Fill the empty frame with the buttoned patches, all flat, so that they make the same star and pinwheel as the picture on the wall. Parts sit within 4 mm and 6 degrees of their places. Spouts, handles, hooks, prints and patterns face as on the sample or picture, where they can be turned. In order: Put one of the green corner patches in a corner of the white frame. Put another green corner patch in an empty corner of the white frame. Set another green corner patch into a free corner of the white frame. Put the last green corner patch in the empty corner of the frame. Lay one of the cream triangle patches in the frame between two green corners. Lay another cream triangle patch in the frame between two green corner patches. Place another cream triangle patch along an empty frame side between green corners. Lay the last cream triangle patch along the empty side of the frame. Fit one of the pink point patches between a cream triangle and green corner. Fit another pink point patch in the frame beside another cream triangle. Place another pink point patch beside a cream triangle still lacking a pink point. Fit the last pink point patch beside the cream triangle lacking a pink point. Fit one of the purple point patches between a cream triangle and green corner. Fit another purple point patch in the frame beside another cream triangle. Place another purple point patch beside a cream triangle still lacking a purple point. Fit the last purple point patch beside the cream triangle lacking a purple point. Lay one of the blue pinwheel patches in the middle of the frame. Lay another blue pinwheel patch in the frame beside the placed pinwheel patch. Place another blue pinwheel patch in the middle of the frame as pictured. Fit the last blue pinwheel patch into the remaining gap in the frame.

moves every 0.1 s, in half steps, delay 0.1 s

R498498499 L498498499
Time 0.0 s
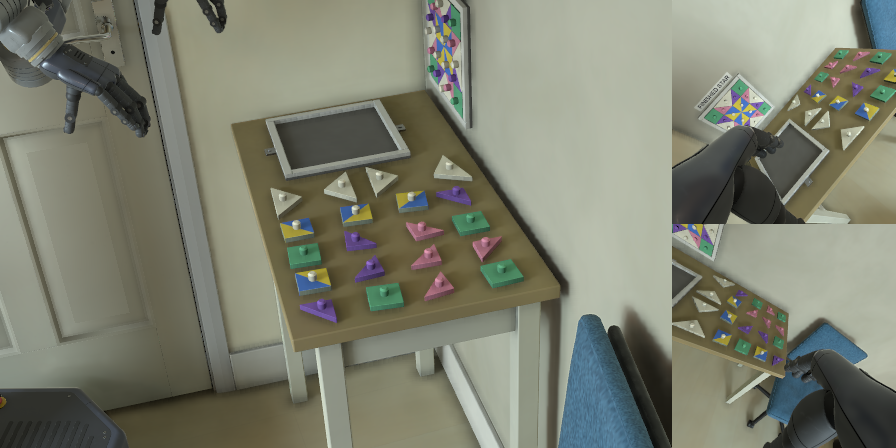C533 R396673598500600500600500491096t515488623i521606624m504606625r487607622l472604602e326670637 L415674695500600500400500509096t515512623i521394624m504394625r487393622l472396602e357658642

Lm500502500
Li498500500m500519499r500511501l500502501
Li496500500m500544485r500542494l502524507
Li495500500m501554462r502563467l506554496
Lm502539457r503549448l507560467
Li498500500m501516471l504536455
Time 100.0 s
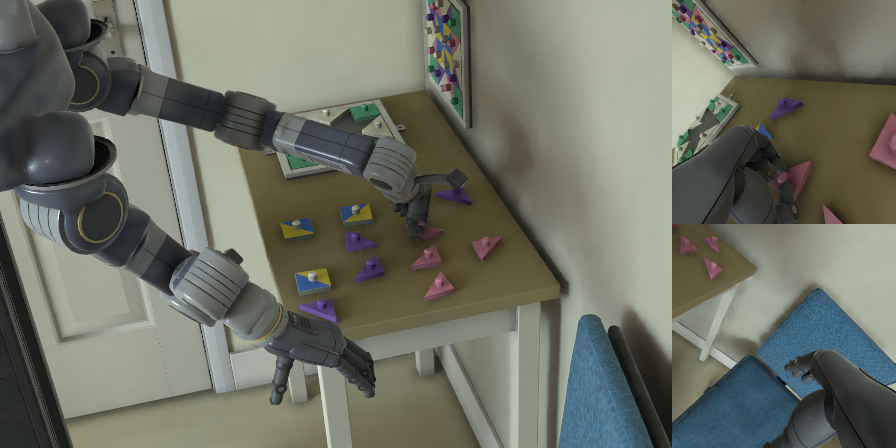C533 R473729505500600500598500521096t515488623i521606624m504606625r487607622l472604602e428720554 L514750627501600504473505404003t517468605i518442608m507457571r490460563l479461557e442698643

Lt500499500
L499492502i500501500
L497482503
L494466511
L488456521t500499500i500502500
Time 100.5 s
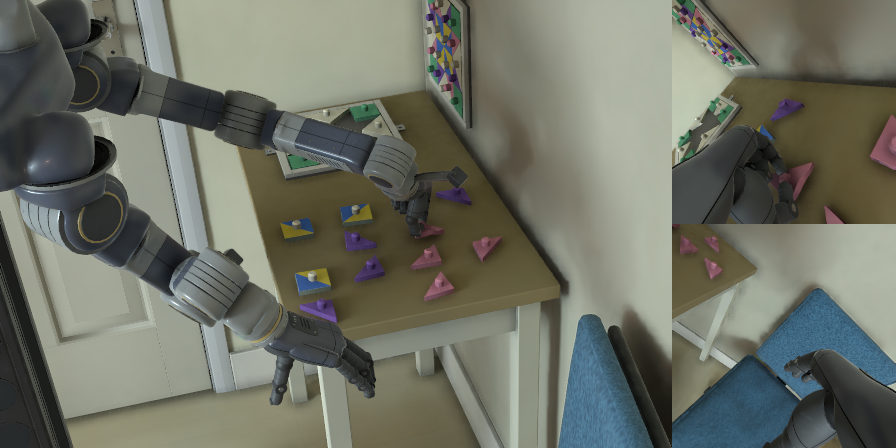C533 R473729505500600500598500521096t515488623i521606624m504606625r487607622l472604602e428720554 L514748627501600504473504404002t517467606i519444607m507457570r490460562l478460556e442698644

L477456545e483492547
L466462571500502500500e467496567
L457478589t500498500i500502499e452506574
L452492598500502500500e440514572
L451500599500502500500e433514567
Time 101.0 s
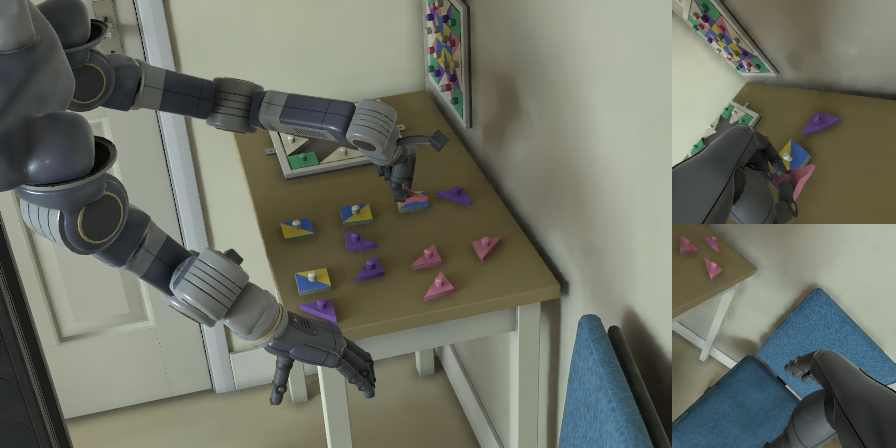C533 R473729505500600500598500521096t515488623i521606624m504606625r487607622l472604602e429720554 L507739642501600504472505404001t517466606i519444608m507457570r490460562l478460556e435697658

L451500599500502500500t500499499r500500501e430510560
L451498599m500500501l501500501e427508555
L451498599500502500500i500501500m500500502e427506548
L454498598t501500500r500500501l500501501e428504542
L454498598502502501500r500500501l500501501e430500536
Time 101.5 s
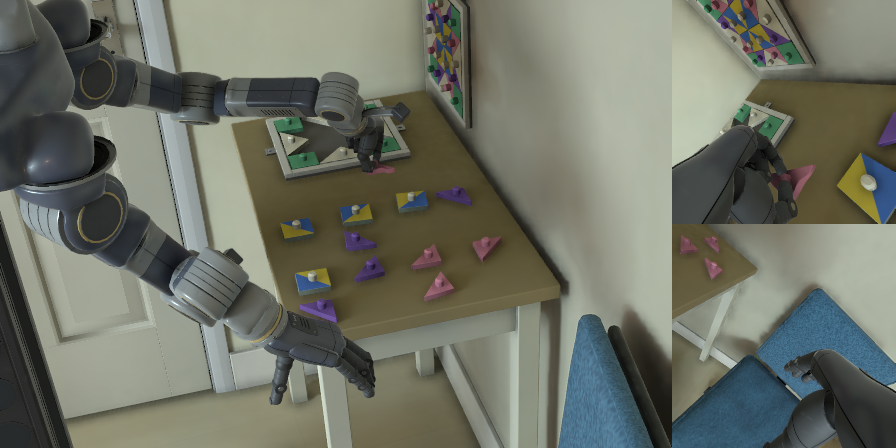C533 R473729505500600500598500521096t515488623i521606624m504606625r487607622l472604602e428720554 L494739669502600504471504405000t517466606i519444608m507457571r490460563l479460557e414700675

L452500598m500500501r500500501e429500532
L451498599500502500500r500500501e431498526
L451498599t499500500r500500501l500500501e433496521
L452498598500502500500e439494516
L452498598m500500501e444492514
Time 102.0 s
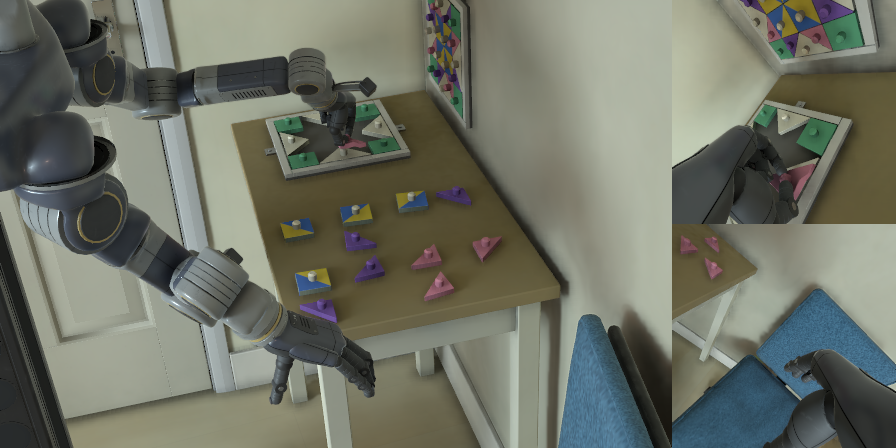C533 R473729505500600500598500521096t515488623i521606624m504606625r487607622l472604602e429720554 L481739697501600504469504405001t518466606i518444608m507457572r490460564l478461558e395700683

L454498598e447490513
L454500598501502498500e452490508
L454502594e459492507
L458508581502502501500e471494504
L469516563502502501500e480498501
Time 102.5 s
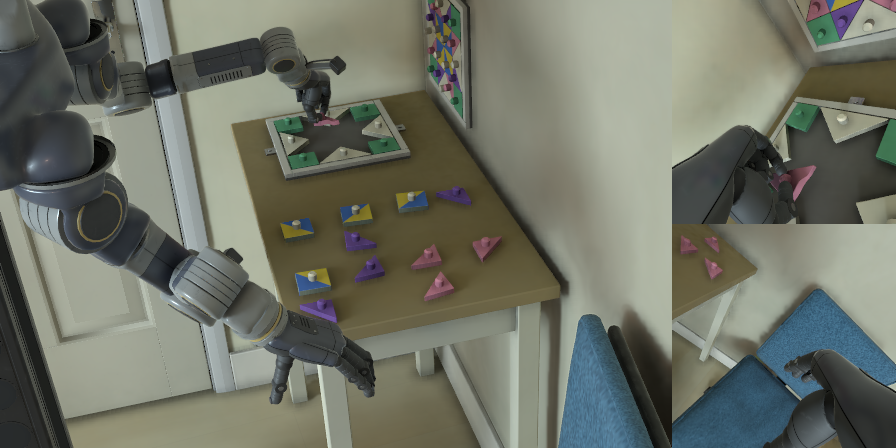C533 R473729505500600500598500521096t515488623i521606624m504606625r487607622l472604602e428720554 L469739724502600503467504406001t517466606i519444608m507457573r490460565l478461559e381697686

L480518537
L489516517
hold
L498502499
hold
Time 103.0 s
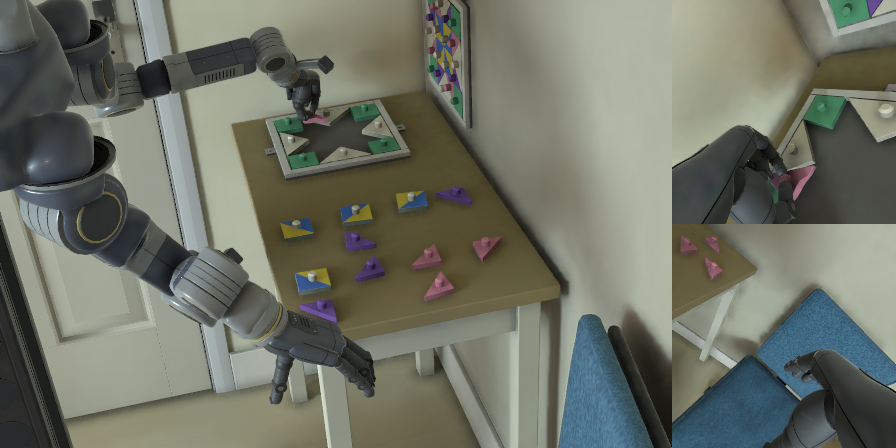C533 R473729505500600500598500521096t515488623i521606624m504606625r487607622l472604602e429721554 L464744734501600504466504406001t517466606i519444608m507457573r490460565l478461559e378698685

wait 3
L499496497
hold
L499496497
hold
hold
L501504498500492500500
L500512500500484500500
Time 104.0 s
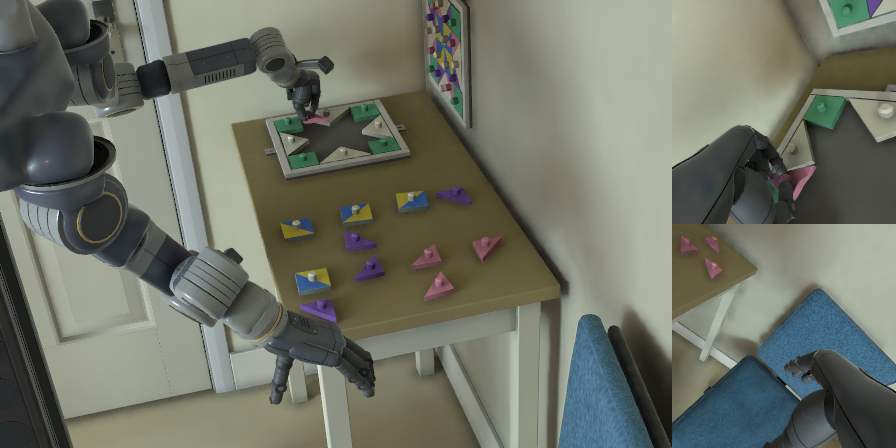C533 R473729505500600500598500521096t515488623i521606624m504606625r487607622l472604602e429721554 L464744734501600504466504406001t517466606i519444608m507457573r490460565l478461559e378698685

L501514498500488500500
L498510499
L494508506
L491504514
L494506511
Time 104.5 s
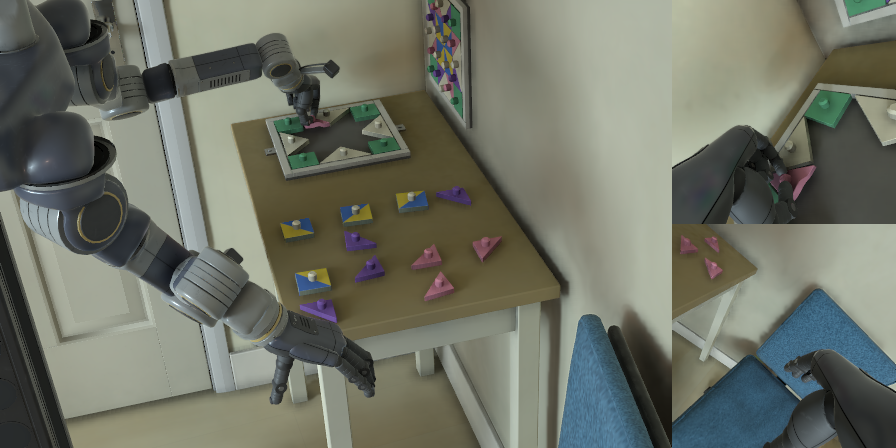C533 R473729505500600500598500521096t515488623i521606624m504606625r487607622l472604602e429721554 L464747735501600504474504404001t517466606i519444608m507457573r490460565l478461559e380699685

L497508503
L499504497i500501500
L499498497t500501500i500499500
L499498497t500503501i500498500
Lt500504501i499496500
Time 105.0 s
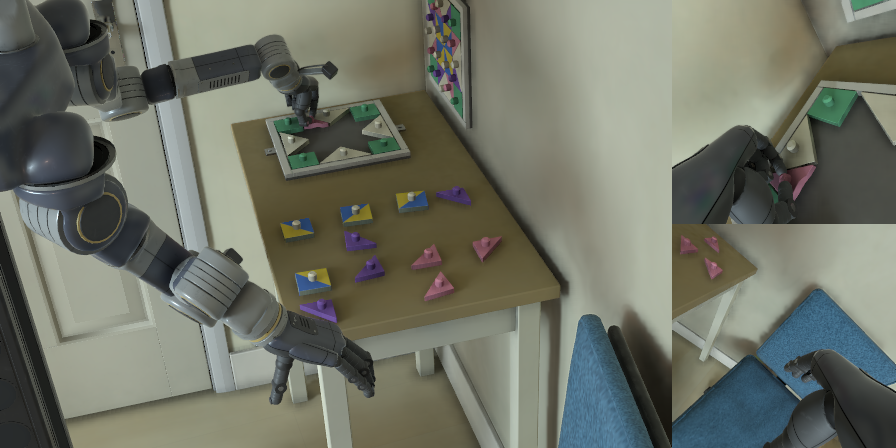C533 R473729505500600500598500521096t515488623i521606624m504606625r487607622l472604602e429721554 L463748737501600504474504404001t517466606i519444608m507457573r490460565l478461559e380699684

Lt500505500i499495500
Lt500505500i499494500r500500501
L499496497t500501500m500500501l500500501
Lt501498500
L499490497t501499500i500498500l501500501
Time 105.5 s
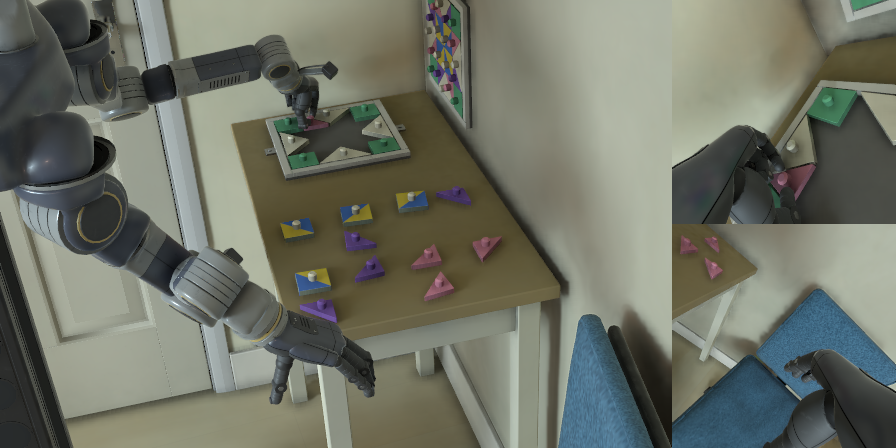C533 R473729505500600500598500521096t515488623i521606624m504606625r487607622l472604602e429721554 L463748736501600504474504404011t517473607i518437608m507457573r490460565l478461559e380699684

L499480496
L505468487500502500500t500501500e502486507
L515458471500506500500e503482510
L528458451500512500500e510488508
L542472430500516500500e518498502
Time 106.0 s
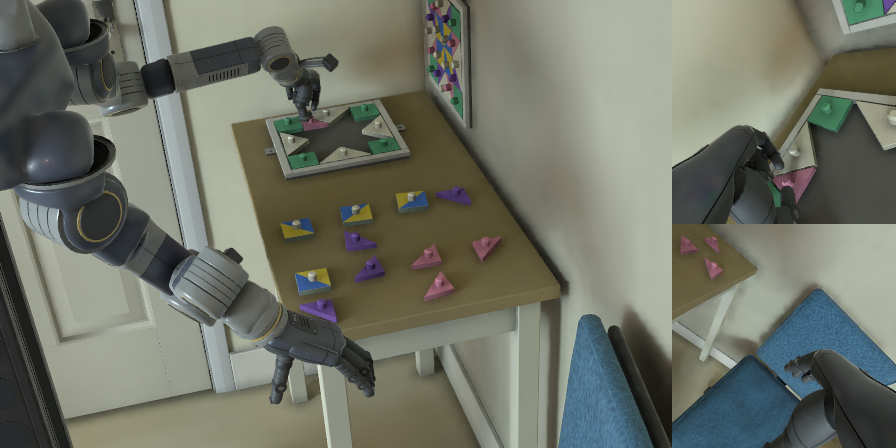C533 R473729505500600500598500521096t515488623i521606624m504606625r487607622l472604602e428720554 L465742734501600504472504404011t518472607i518435608m507457574r490460566l479461560e380697686

L552486415500518500500e526502499
L555494407500518500500e534504495
L555498405500518500500e538504495
L555498405500518500500e543504494
L555498407500518500500e548504492
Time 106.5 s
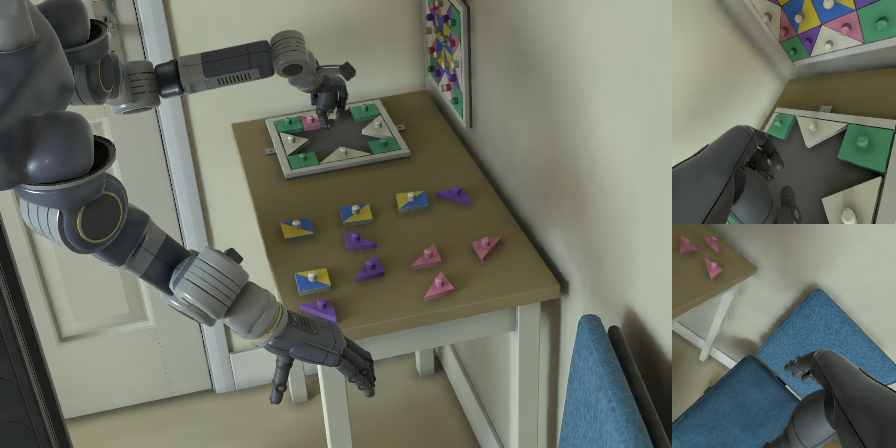C533 R473729505500600500598500521096t515488623i521606624m504606625r487607622l472604602e428720554 L479739711502600504457504410012t518472607i518435608m507457574r490460566l479461560e387697685

L555498407500518500500e550500490
L555498405500518500500e553498487
L555498405500518500500e557498484
L555498407498518499500e559498483
L555498407498518499500e561496479
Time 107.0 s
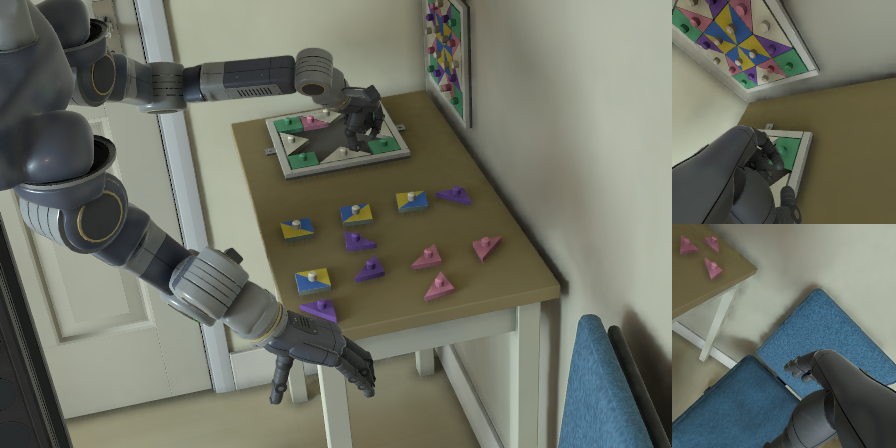C533 R473729505500600500598500521096t515488623i521606624m504606625r487607622l472604602e428720554 L494739686502600504442504419012t518472607i518435608m507457574r490460566l479461560e401697682

L555496407501518498500e562494476
L555498407501518498500e563492472
L553500406500518500500e563492465
L555498407500518500500e565490462
L555498407500518500500e564488457
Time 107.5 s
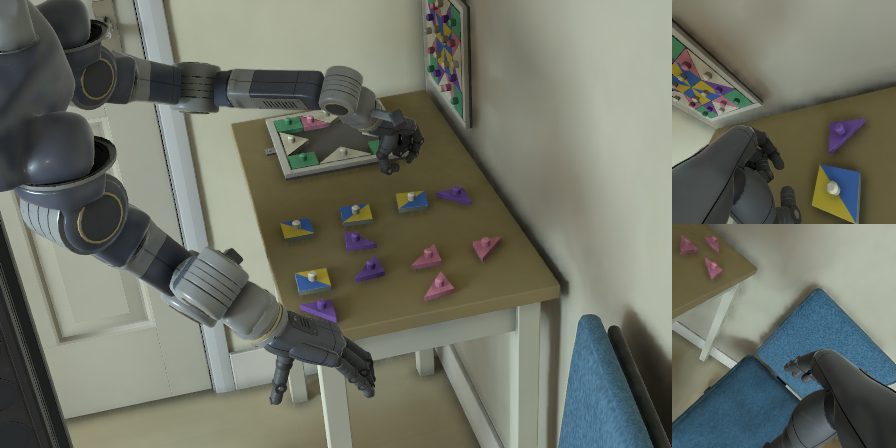C533 R473729505500600500598500521096t515488623i521606624m504606625r487607622l472604602e428720554 L510739661503600503429504430012t518472607i518435608m507457574r490460566l479461560e418696675

L555498407498518499500e561486454
L555498407499518497500e559486449
L555498407501518498500e558484444
L553498406500518500500e556484439
L555498407500518500500e552482434
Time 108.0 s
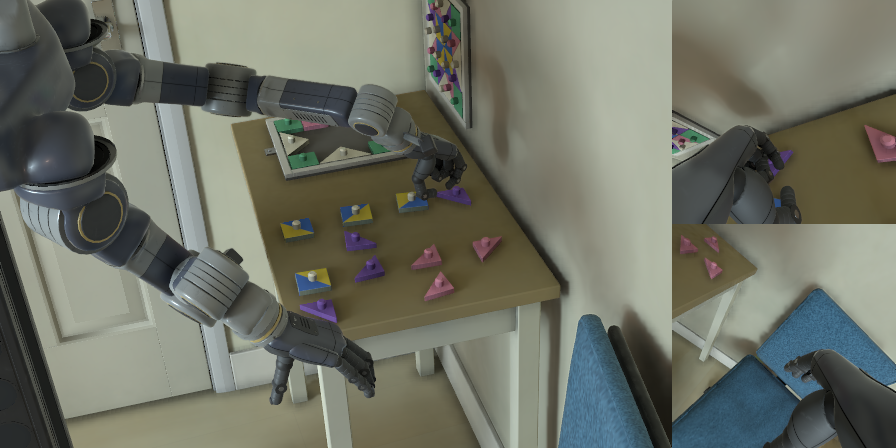C533 R473729505500600500598500521096t515488623i521606624m504606625r487607622l472604602e428721554 L526739635503600503418504443012t518472607i518435608m507457574r490460566l479461560e435692662

L551504412501518498500e546484431
L546512419501516498500e538488431
L535518438499514497500e527494444
L521522465498510499500
L509518486
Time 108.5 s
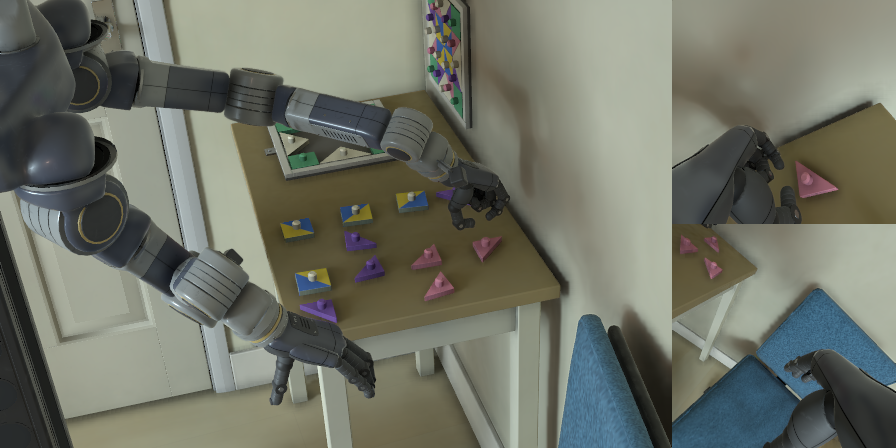C533 R473729505500600500598500521096t515488623i521606624m504606625r487607622l472604602e428721554 L539741612503600502410504457012t518472607i518435608m507457574r490460566l479461560e447688644

L501508496501502498500
hold
hold
hold
hold
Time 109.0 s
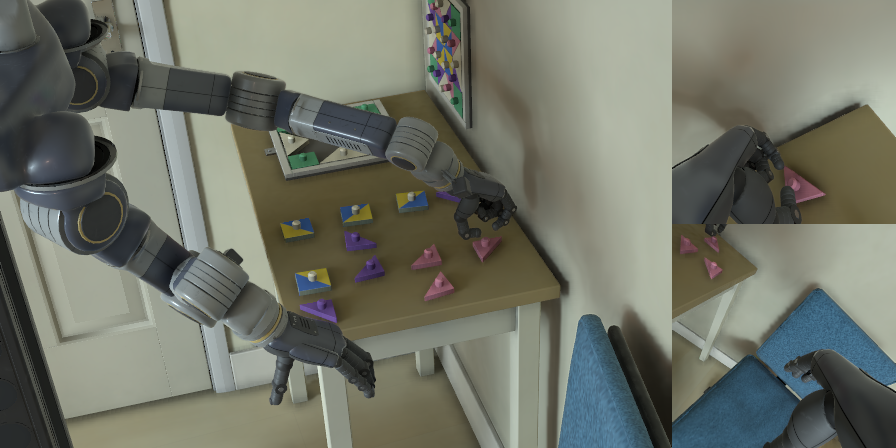C533 R473729505500600500598500521096t515488623i521606624m504606625r487607622l472604602e428721554 L541744611504600502409505459012t518472607i518435608m507457574r490460566l479461560e447688642

L495500502
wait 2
L497498501
hold
L498500499
L498510499
